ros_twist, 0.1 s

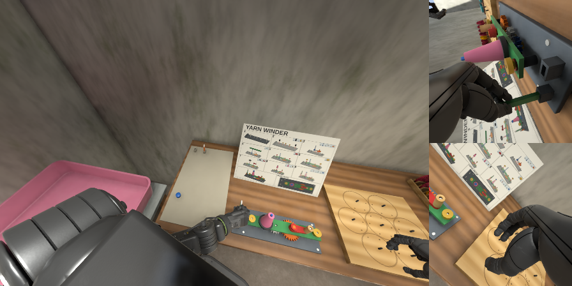R 403 -371 213, 1 0 -100, 91 43 1, 33, tips 12 16 104, 20 62 105, 5 62 105, -9 34 55, -18 33 50. L 364 52 84, 82 20 -54, -30 95 -10, 2, tips 13 -31 105, 21 -45 106, 5 -46 106, -9 -36 47, -18 -35 42. Base. Camera 122 38 699, 61 34 -72, 49 -87 0

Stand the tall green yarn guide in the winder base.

right_twist: {linear: {x: 0.000, y: 0.000, z: 0.000}, angular: {x: 0.00, y: 0.00, z: 0.00}}
right_gripper: {position: 0.034}
right_thumb: {thumb_x: 0.000, thumb_y: 0.000, thumb_z: 0.000}
right_index: {index_x: 0.000, index_y: 0.000, index_z: 0.000}
right_middle: {middle_x: 0.000, middle_y: 0.000, middle_z: 0.000}
right_ring: {ring_x: 0.000, ring_y: 0.000, ring_z: 0.000}
right_little: {little_x: 0.000, little_y: 0.000, little_z: 0.000}
left_twist: {linear: {x: -0.002, y: 0.001, z: -0.021}, angular: {x: 0.12, y: 0.03, z: 0.00}}
left_gripper: {position: 0.000}
left_thumb: {thumb_x: 0.000, thumb_y: 0.000, thumb_z: 0.000}
left_index: {index_x: 0.000, index_y: 0.000, index_z: 0.000}
left_middle: {middle_x: 0.000, middle_y: 0.000, middle_z: 0.000}
left_ring: {ring_x: 0.000, ring_y: 0.000, ring_z: 0.000}
left_little: {little_x: 0.000, little_y: 0.000, little_z: 0.000}
cmd_vel: {linear: {x: 0.000, y: 0.000}, angular: {z: 0.00}}
